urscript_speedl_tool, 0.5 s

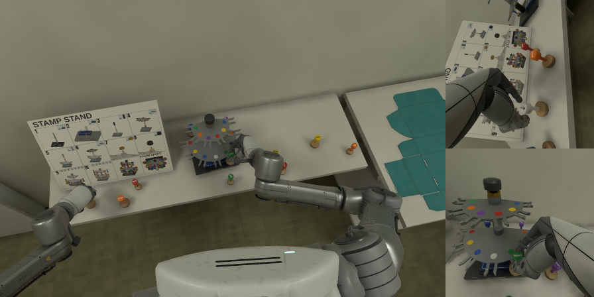R 33 1032 489, -49 87 5, 10 0 100, 9, tips 15 32 134, 17 66 136, 7 49 67, -11 46 60. L -484 1072 333, -38 88 27, -58 0 -81, 17, tips 15 -27 134, 16 -74 136, 7 -47 80, -11 -43 71. Base. Camera 1144, 0 90 44, 100 0 0

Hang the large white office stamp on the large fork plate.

speedl(in_tool([0.000, 0.005, 0.009, 0.00, 0.00, 0.00]), a=5) # right
rq_move(222) # right
set_thumb([-0.003, -0.020, 0.003]) # right
set_index([-0.001, 0.019, 0.004]) # right
set_middle([0.000, 0.000, 0.000]) # right
set_ring([0.000, 0.000, 0.000]) # right
speedl(in_tool([0.008, 0.001, 0.013, 0.00, 0.00, 0.00]), a=5) # left
rq_move(255) # left
set_thumb([0.002, -0.007, 0.000]) # left
set_index([0.001, 0.011, -0.002]) # left
set_middle([0.000, 0.000, 0.000]) # left
set_ring([0.000, 0.000, 0.000]) # left
set_base([0.000, 0.000, 0.000])
